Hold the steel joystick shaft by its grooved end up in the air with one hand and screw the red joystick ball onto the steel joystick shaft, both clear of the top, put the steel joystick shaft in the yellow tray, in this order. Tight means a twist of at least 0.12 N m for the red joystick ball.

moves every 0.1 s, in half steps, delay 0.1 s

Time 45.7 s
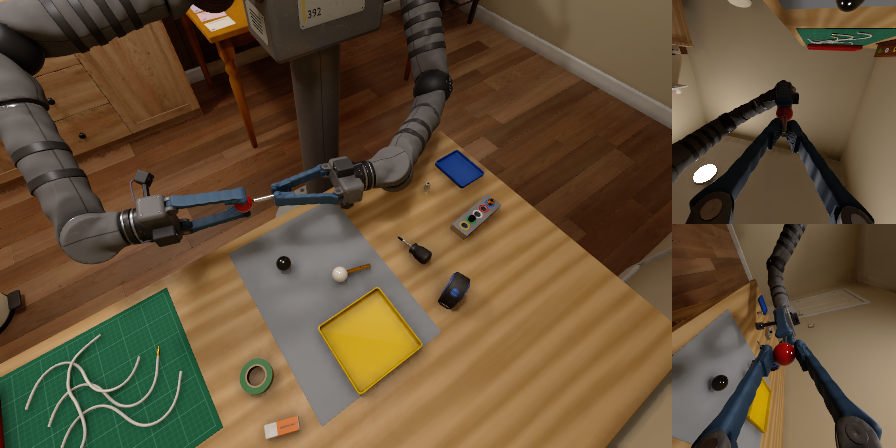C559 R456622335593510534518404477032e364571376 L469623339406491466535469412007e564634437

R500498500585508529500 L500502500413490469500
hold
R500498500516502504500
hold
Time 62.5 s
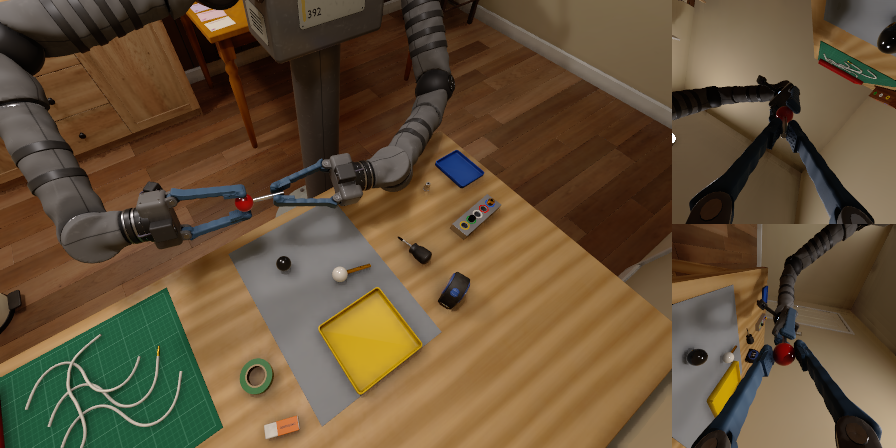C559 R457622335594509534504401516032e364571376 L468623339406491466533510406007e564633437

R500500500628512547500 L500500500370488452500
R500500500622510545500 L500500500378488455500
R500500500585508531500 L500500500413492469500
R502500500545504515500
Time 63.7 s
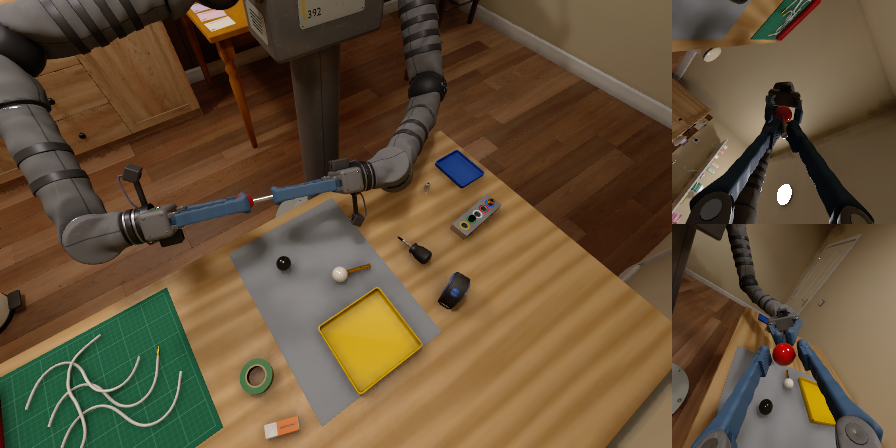C559 R457622335594509534530429436061e364572376 L468623339406491466529426439007e562635438

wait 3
R496498500
R479496492
R455496485
R436492477 L502500500
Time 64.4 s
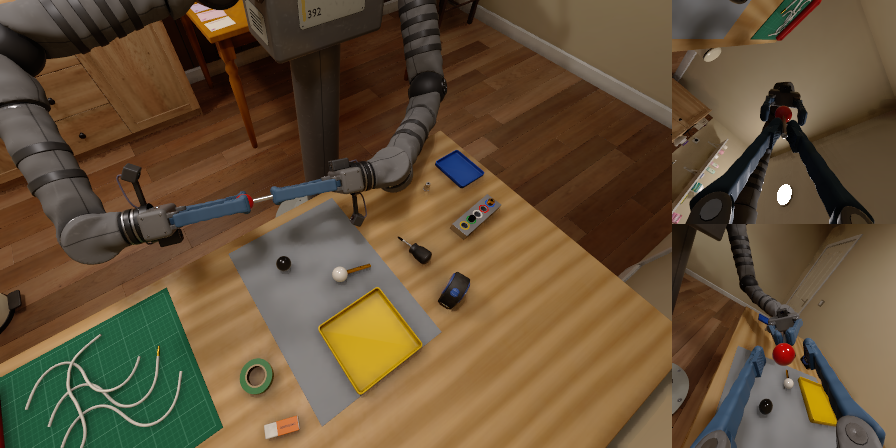C559 R455622334594509534530429436061e364571376 L468623339406491466529426439007e562635438

R428490476 L506500499
R436484479 L524500486502498500500
R447482484502500500500 L541502470506496499500
R461480490 L562508448523490496500
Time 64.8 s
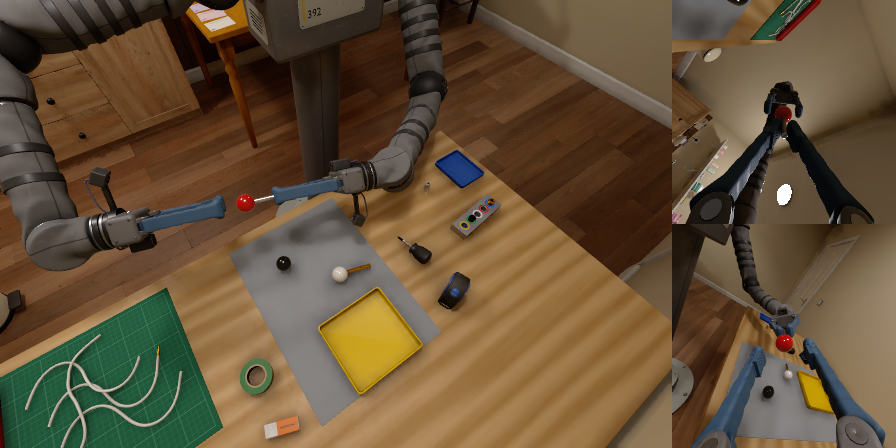C559 R443620331594509534530429436061e363569376 L470623338406492466529427439007e563634437

R468482495 L574512429541480492500
R476484498 L584518412557470492500
R482484498 L589520403565460491500
R488486501 L591524399569454493500
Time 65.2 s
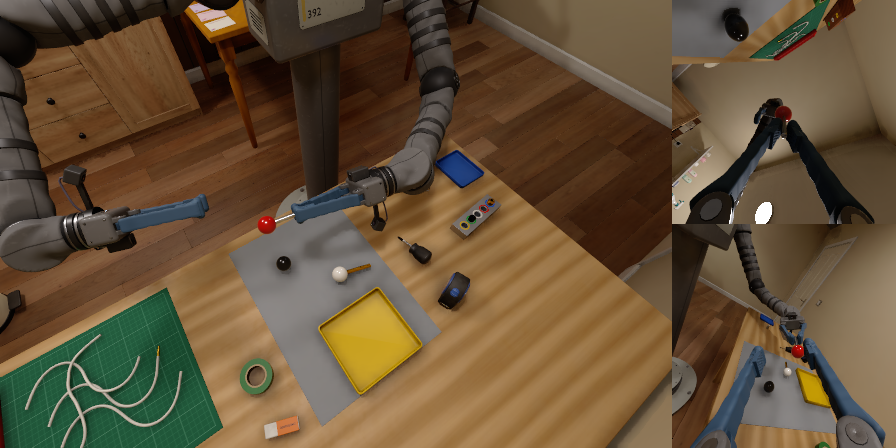C559 R438617330594509534530430436061e363567377 L483626325411506454535443426007e572626432

R490490501 L589528399569448495500
R494494501 L589534401566444499500
R496496500 L589540401562440500500e513416451
L589550401558438504500e489428451
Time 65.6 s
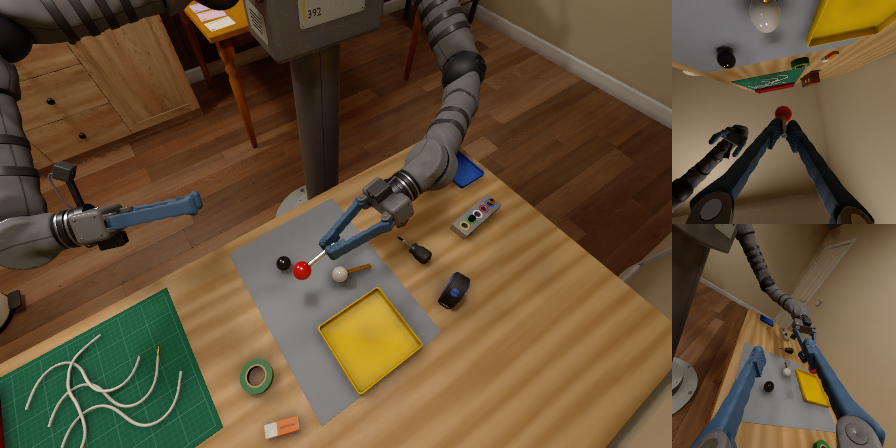C559 R436615330594509534530430436061e363565377 L498631308428530437557473422007e579611424

L584562404554436504500
L575574413544442505500
L564582426534452504500
L546582448520470502500
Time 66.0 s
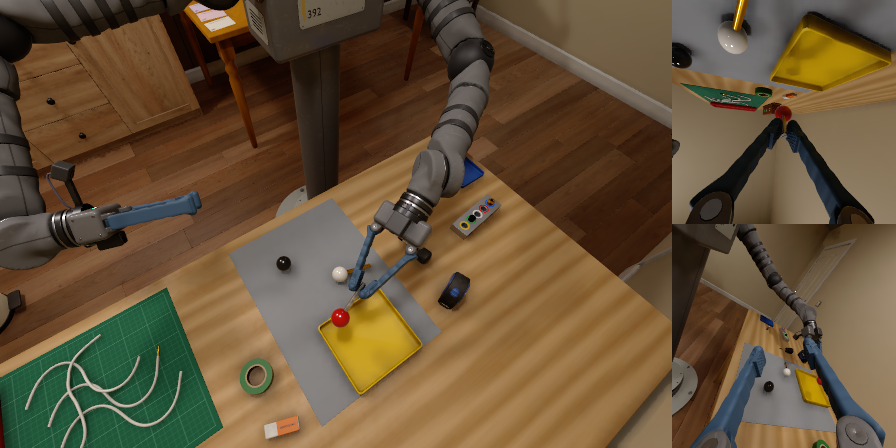C559 R436615330594509534530430436061e363565377 L512642292451549428581497442007e571602416

L528576467
L514562483
L505548494500498498500
L504538504
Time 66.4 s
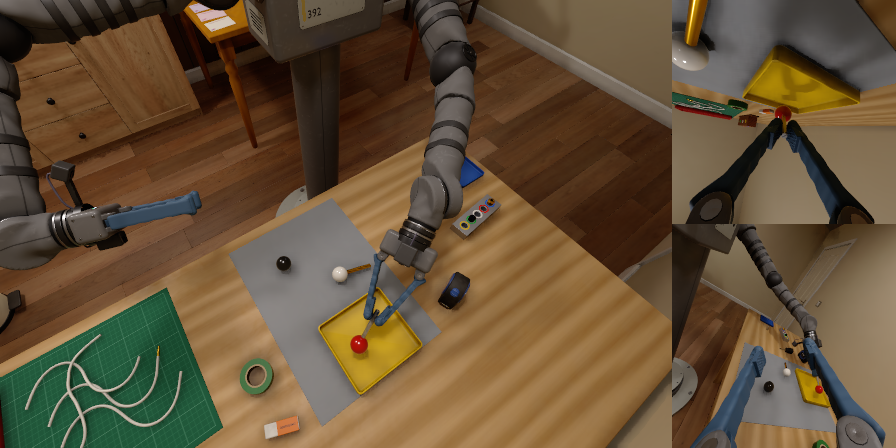C559 R436615329594509534530430436061e363565377 L517654286457553427586500450007e562604414

L505534513
L509530515
L509530515
L507530513
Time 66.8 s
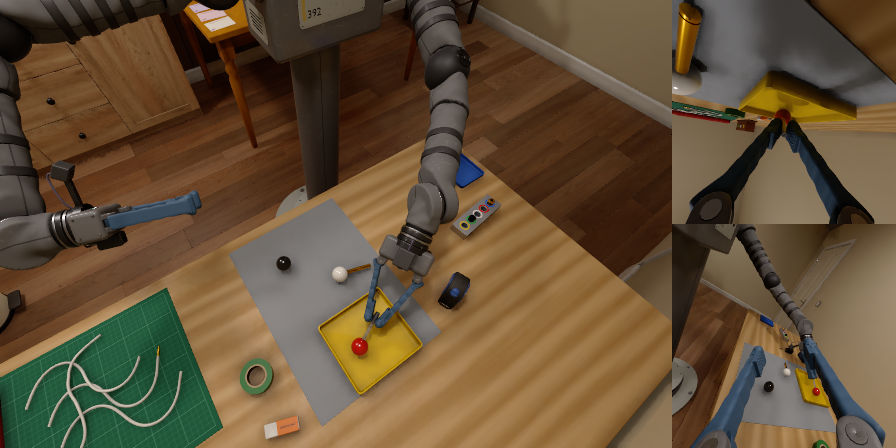C559 R436615330594509534530430436061e363565377 L518659288458553427587500450007e563607416

L505528509
L505522507
L504520504
hold
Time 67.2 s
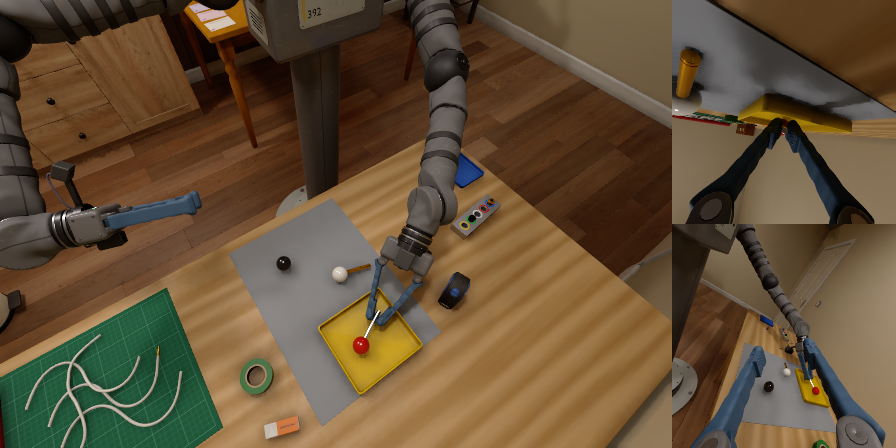C559 R436615330594509534530430436061e363565377 L519664289458553427586500450007e562610417

hold
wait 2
L500500500500500500517
hold
hold
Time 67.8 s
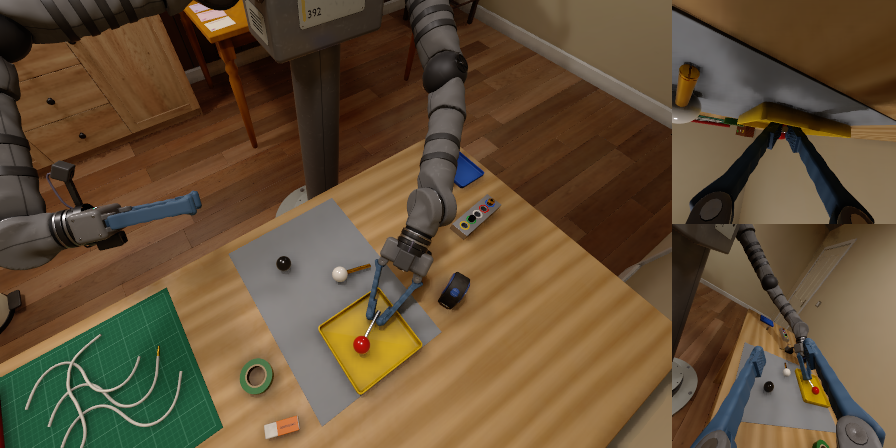C559 R436615330594509534530430436061e363565377 L520665290458553427586500450007e562610417

hold
hold
hold
hold
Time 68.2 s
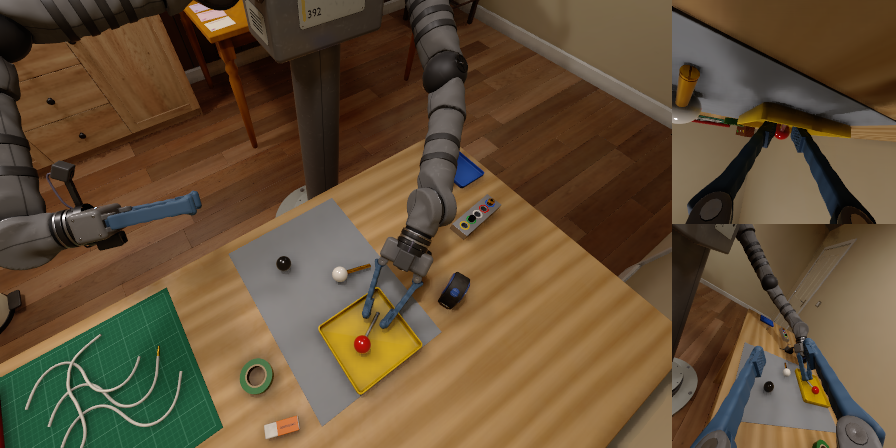C559 R436615330594509534530430436061e363565377 L520665290458554427587500450024e562610417

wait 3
L500494500
L500482500
L502460504
L505438509
L510416517
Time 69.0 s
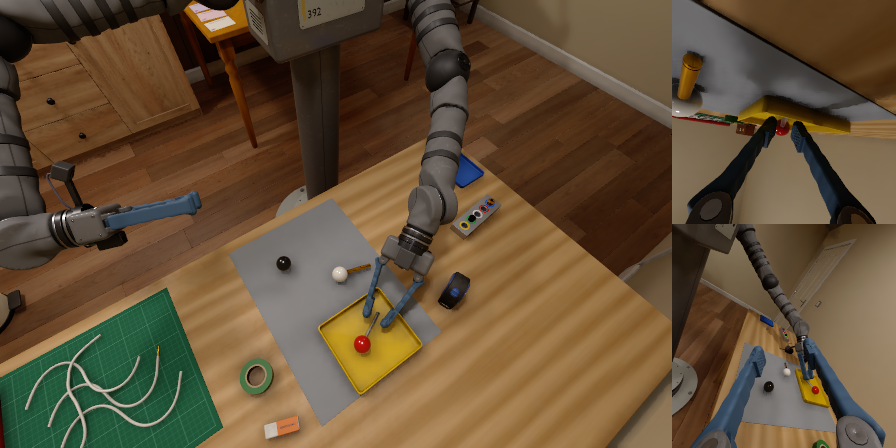C559 R436615329594509534530430436061e363565377 L520661290458553427587500450024e567608418

L513398526
L517390532
L517394534
L517408532
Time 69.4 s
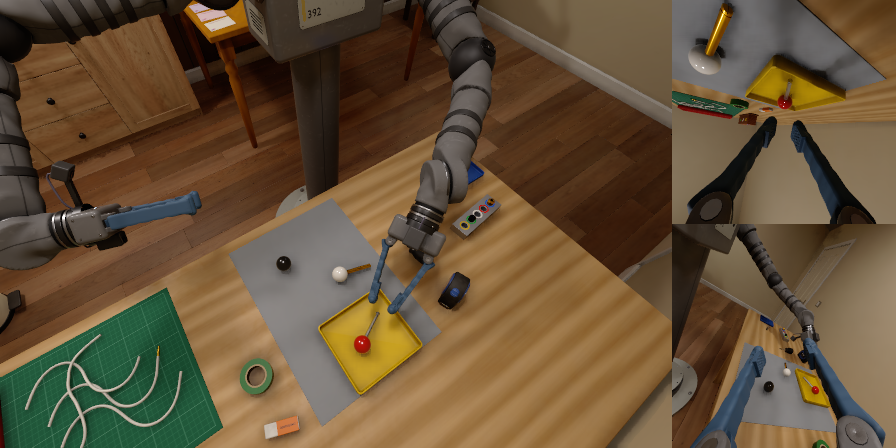C559 R436615330594509534530430436061e363565377 L522643294458553426587499450024e581601420

L515426528
L510448519
L505472511
hold
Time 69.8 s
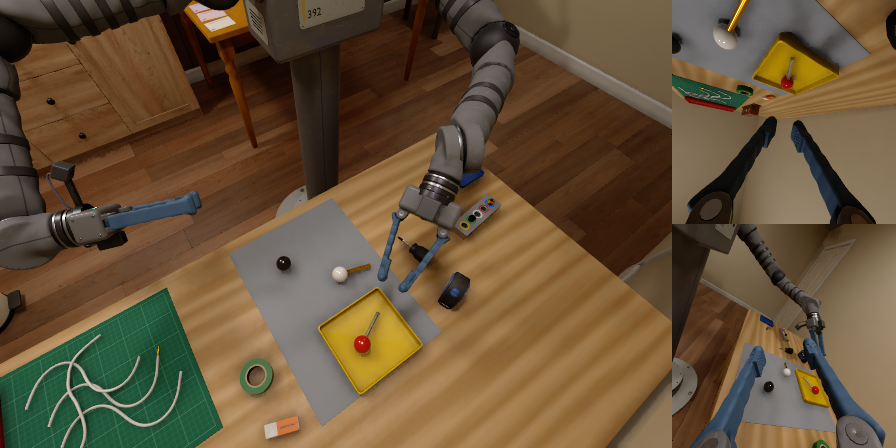C559 R436615330594509534530430436061e363565377 L525631299458554427587500450024e587596422

hold
hold
hold
hold
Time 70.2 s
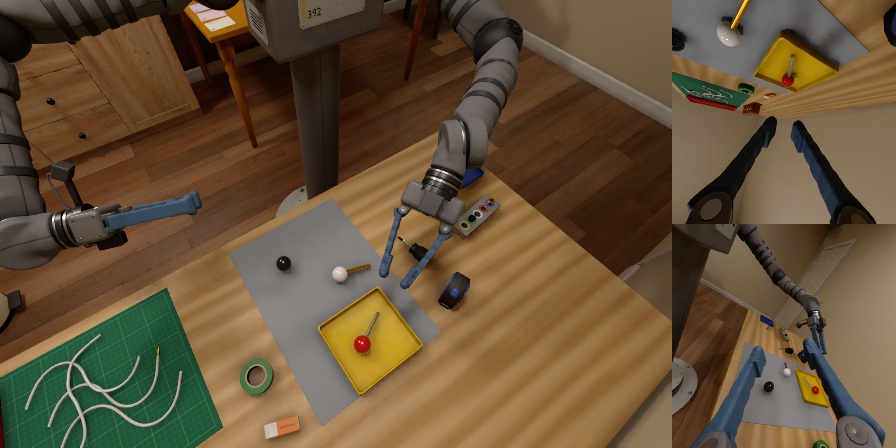C559 R436615330594509534530430436061e363565377 L525631299458554427587500450024e588596422

hold
hold
hold
hold
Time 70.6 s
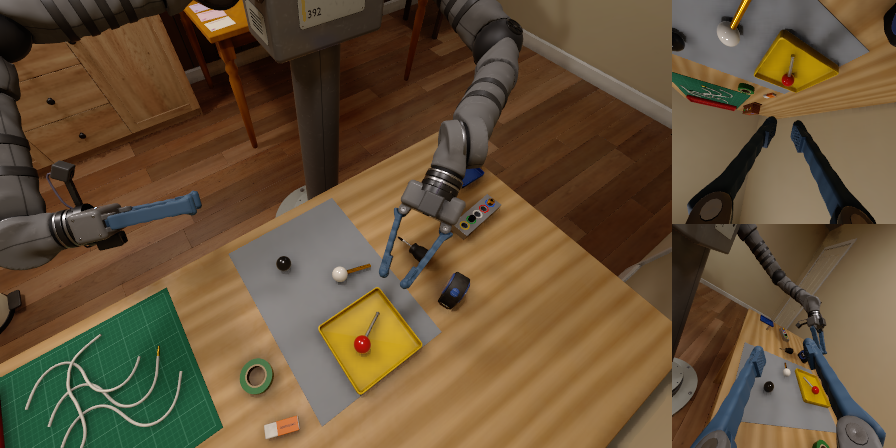C559 R436615330594509534530430436061e363565377 L525631299458554427587500450024e588596422

hold
hold
hold
hold
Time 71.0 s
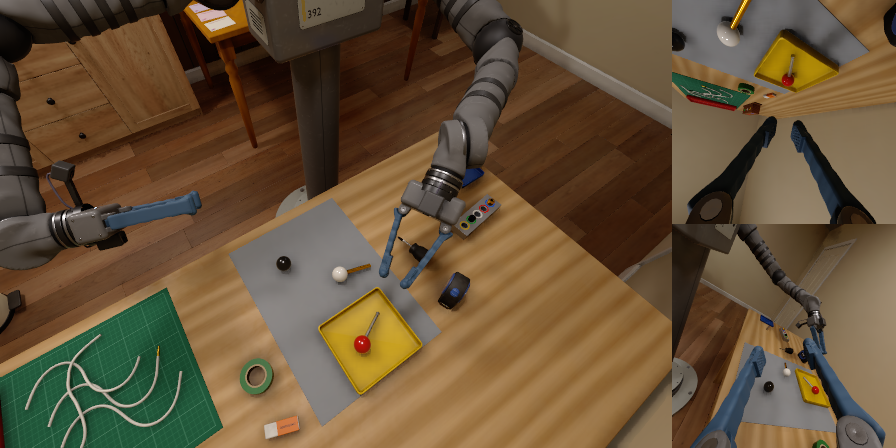C559 R436615330594509534530430436061e363565377 L525631299458554427587500450024e588596422

done
